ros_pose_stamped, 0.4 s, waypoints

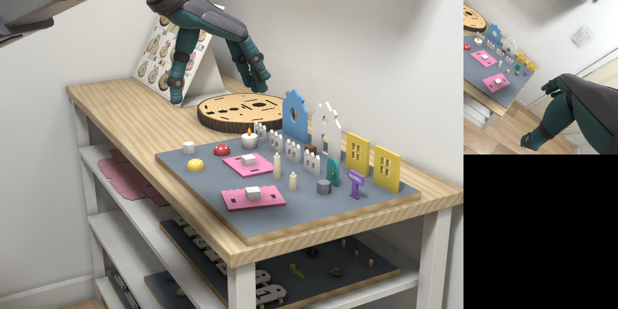R 434 -461 281, 0 1 -100, 100 0 0, 93, tips 15 -10 122, 21 103 119, 4 105 123, -13 105 119, -28 101 98. Base. Camera 75 -1220 505, 42 83 -36, 89 -46 -3
pose: {position: {x: 0.4344, y: -0.4614, z: 0.2812}, orientation: {x: -0.707, y: -0.707, z: -0.003, w: 0.000}}
gripper: {position: 0.0931}
thumb: {thumb_x: 0.0148, thumb_y: -0.0097, thumb_z: 0.1220}
index: {index_x: 0.0213, index_y: 0.1034, index_z: 0.1191}
middle: {middle_x: 0.0039, middle_y: 0.1051, middle_z: 0.1229}
ring: {ring_x: -0.0126, ring_y: 0.1053, ring_z: 0.1195}
little: {little_x: -0.0284, little_y: 0.1015, little_z: 0.0984}
base: {forward: 0.0000, left: 0.0000, turn_left: 0.000}

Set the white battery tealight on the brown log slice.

pose: {position: {x: 0.4363, y: -0.4566, z: 0.2824}, orientation: {x: -0.707, y: -0.707, z: -0.002, w: 0.000}}
base: {forward: 0.0337, left: 0.0787, turn_left: 0.001}
